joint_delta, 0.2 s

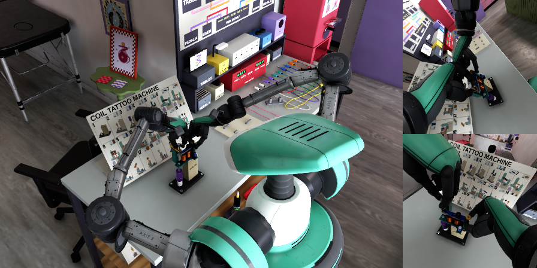R joints -15 130 16 128 86 -19 76, 465 -150 1061, 2 43 -90, 100 4 4, 3, tips 15 35 124, 16 60 125, 6 45 63, -10 42 56, -22 42 51. L joints 96 25 -75 91 103 -69 -18, 463 -72 1110, -1 -4 -100, -11 99 -4, 0, tips 5 -38 124, 26 -55 124, 7 -44 69, -10 -42 62, -22 -41 56. Torso joints 278. Base. Camera -223 566 1950, 51 -56 -65, -74 -67 0

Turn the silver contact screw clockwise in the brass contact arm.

R502499499502500499500497t502518493i503480492m500500500r500500500l500500500 L500500500501500501500503t499505500i501493501m500500500r500500500l500500500 B500500500
